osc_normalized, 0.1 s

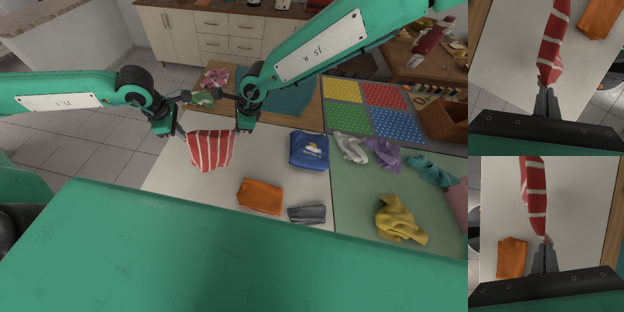R 483 80 1079, 7 24 -97, 96 25 13, 2. L 429 267 1078, 18 -16 -97, -96 -25 -13, 2. Base. Head 12 58. Camera 123 16 1502, 51 11 -85, 21 -98 0

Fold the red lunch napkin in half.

[0.025, 0.009, -0.043, -0.003, 0.014, 0.000, 1.00, 0.026, 0.008, -0.047, 0.000, 0.013, 0.000, 1.00, 0.000, 0.000, 0.000, 0.000, 0.000]
